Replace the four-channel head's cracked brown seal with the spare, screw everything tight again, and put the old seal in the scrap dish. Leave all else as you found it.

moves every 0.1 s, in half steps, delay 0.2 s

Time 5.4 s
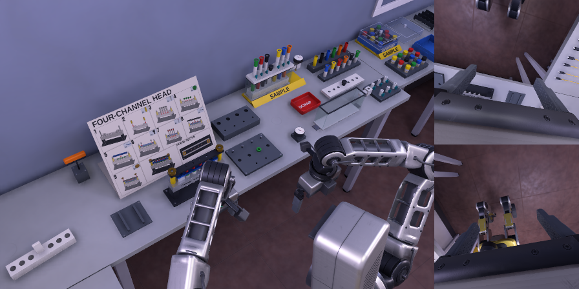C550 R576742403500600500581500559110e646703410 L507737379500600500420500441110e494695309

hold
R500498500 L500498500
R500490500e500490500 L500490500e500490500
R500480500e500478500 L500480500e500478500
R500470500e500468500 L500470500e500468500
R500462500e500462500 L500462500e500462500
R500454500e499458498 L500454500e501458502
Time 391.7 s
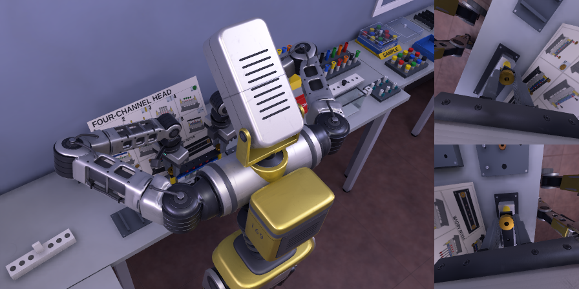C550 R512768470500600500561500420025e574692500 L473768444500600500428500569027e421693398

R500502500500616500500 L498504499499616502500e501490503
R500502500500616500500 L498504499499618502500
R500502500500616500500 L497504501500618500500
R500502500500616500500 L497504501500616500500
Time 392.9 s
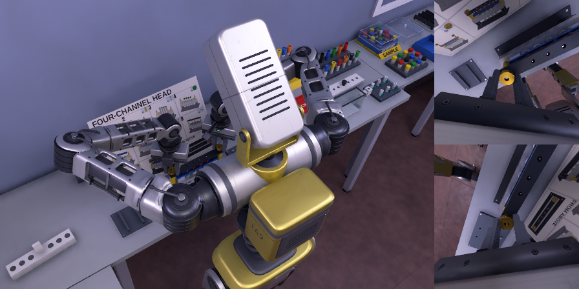C550 R512768470500600500407500537025e575695500 L473768443500600500598500478027e422689399

hold
hold
R500500500500492500500 L501500498500490500500
R500500500500450500500 L501500498500450500500
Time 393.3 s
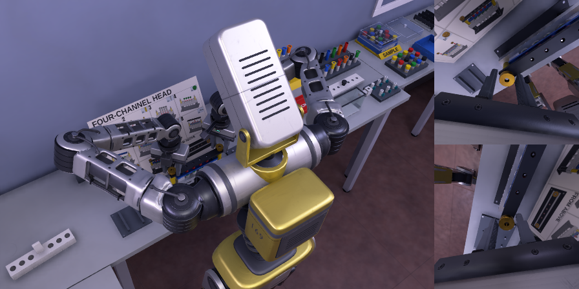C550 R512768470500600500408500538035e575695500 L473768444500600500597500476035e422689399

R500500500500406500500 L500500500500406500500
R498500499500386500500 L500500500500386500500
R498500499500384500500e497488501 L499500502502384501500e500502500
R499500502500384500500 L500500500502384501500
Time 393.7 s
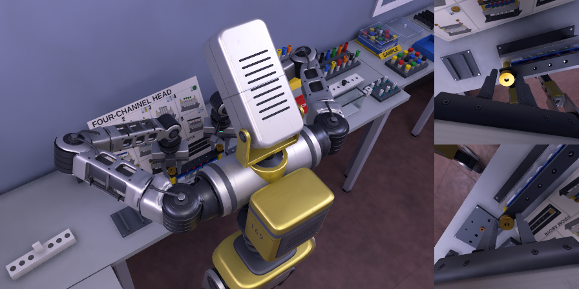C550 R512768470500600500402500480035e575695500 L473768443500600500594500534035e422690398

R502500501500382500500 L500500500500382500500
R500500500500382500500 L500500500498382499500e500504500
R500500500500382500500 L500500500500382500500
R500500500500382500500e500492500 L500500500500382500500
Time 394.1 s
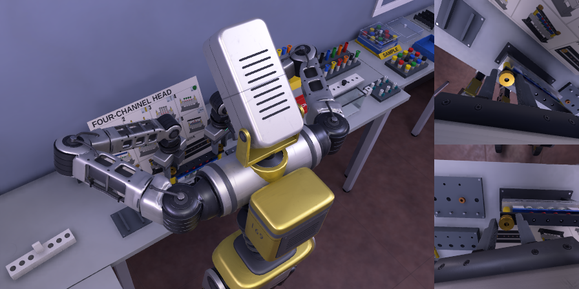C550 R512768470500600500444500417035e575694500 L473768444500600500543500590035e421691398

R500500500500382500500 L500500500500384500500
R500500500500382500500e498488499 L500500500500384500500e501502503
R500500500500384500500 L500500500500382500500
R500500500500384500500 L500500500500382500500
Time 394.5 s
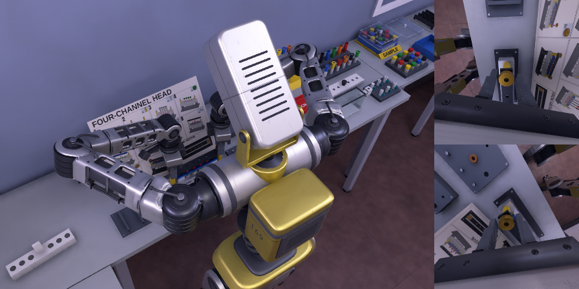C550 R512768470500600500530500405035e574692500 L473768444500600500457500590035e421693398

R500502500500382500500 L500500500500382500500e500504500
R500500500500382500500 L500500500500382500500
R500500500500382500500 L500500500500382500500
R500500500500382500500 L498502499500382500500
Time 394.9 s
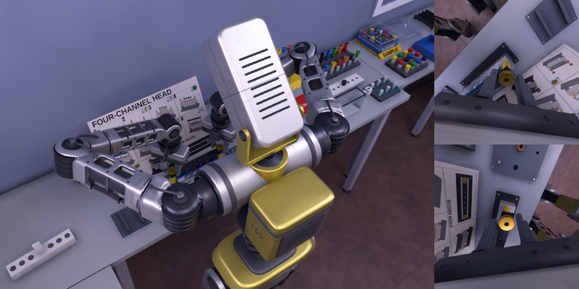C550 R512768470500600500593500463035e574691500 L473768444500600500403500522035e421693398

R500500500500384500500 L500500500500384500500e498506499
R500500500500384500500 L500500500500384500500
R500500500500382500500e492490497 L500500500500382500500e497506501
R500500500501382498500 L500500500500382500500
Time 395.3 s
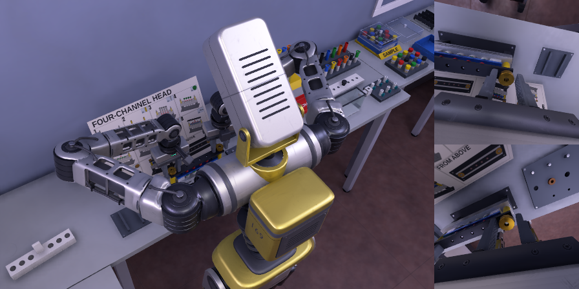C550 R512768470500600500587500549035e574690500 L473768444500600500421500439035e421695397

R500500500500382500500 L500500500500382500500
R500500500500382500500 L500500500500382500500e498506496
R500500500500392500465 L500500500502392501465
R500500500500432500500 L500500500502434501500
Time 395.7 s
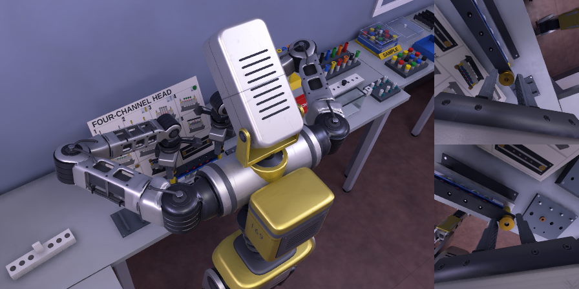C550 R512768470500600500516500599035e573689500 L473768443500600499499499400035e421698397

L500500500500476500500
hold
R500500500500508500500 L500500500500508500500
R500502500500550500500 L500500500500550500500
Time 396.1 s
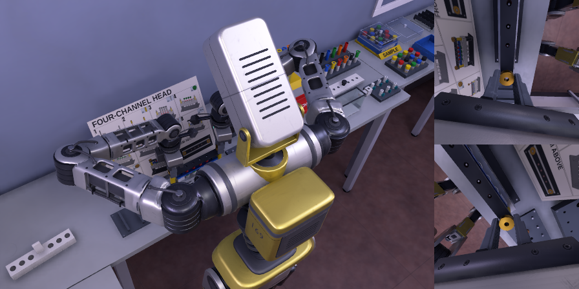C550 R512768470500600500475500597026e573689500 L473768444500600500540500408025e421698396

R500502500500594500500 L500500500500594500500e501488503
R500502500500614500500e500500500 L500500500500614500500
R500502500500618500500 L500500500500618500500
R500502500500618500500 L500500500500618500500
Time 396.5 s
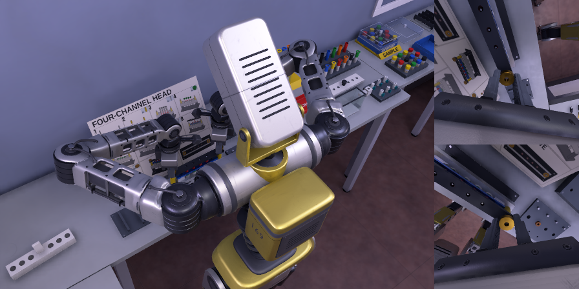C550 R512768470500600500533500594026e573689500 L473768444500600500482500402025e421697397

R500500500500618500500 L500500500500618500500e501492503
R500500500500618500500 L500500500500618500500
R500500500500618500500e500500500 L500502500500618500500e502488504
R500500500500618500500 L500502500500616500500
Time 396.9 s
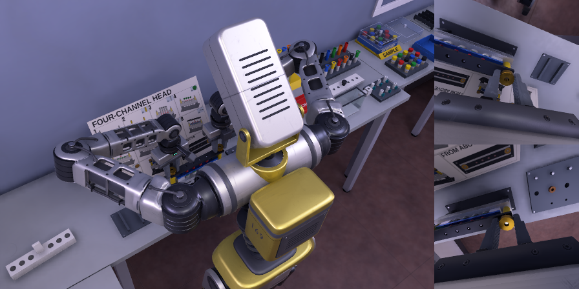C550 R512768470500600500590500544026e574690500 L473768444500600500418500443025e421696397

R500502500500618500500 L500502500500616500500
R500502500500618500500 L498502499499618502500
R500502500500616500500e502502501 L498502499499618502500e502490504
R500502500500616500500 L498502499500618500500
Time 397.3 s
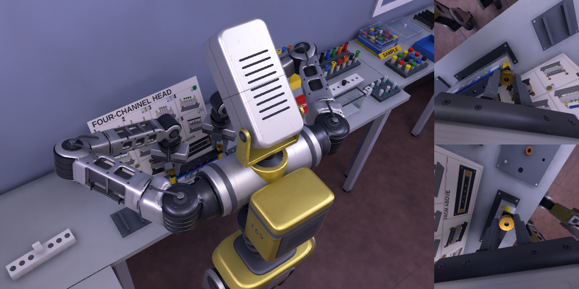C550 R512768470500600500590500457026e574691500 L473768444500600500404500528025e421694397

R500502500500618500500 L498502499500618500500
R500502500500618500500 L498500499499618502500e502492504
R500502500500618500500 L498500499499618502500
R500502500500618500500e500502500 L498500499500616500500
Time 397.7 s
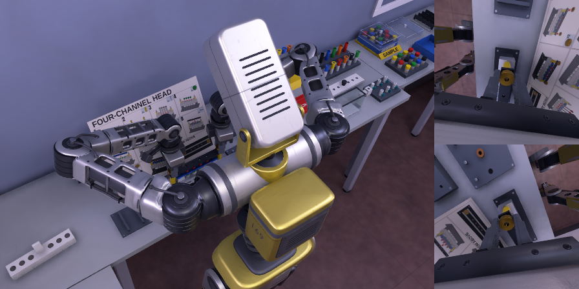C550 R512768470500600500513500401026e574693500 L473768444500600500473500596025e421692398

R500502500500618500500 L498500499500616500500
R500502500500618500500 L497500501500618500500
R500502500500618500500 L497500501500618500500e502490501
R499502502500618500500e500506500 L499500502502618501500
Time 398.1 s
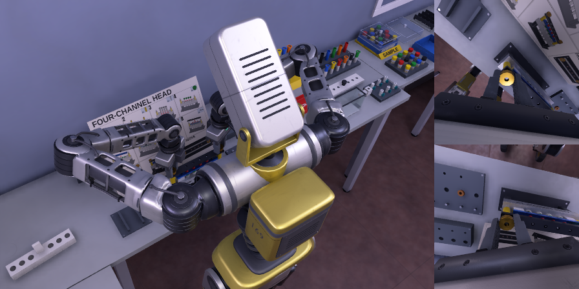C550 R512768470500600500439500421026e575693500 L473768443500600500548500588025e421691398

R499502502500618500500 L499500502502618501500
R500502500500618500500 L499500502500618500500
R500502500500608500500e502506501 L499500502500610500500
R500502500500568500500 L499500502500568500500
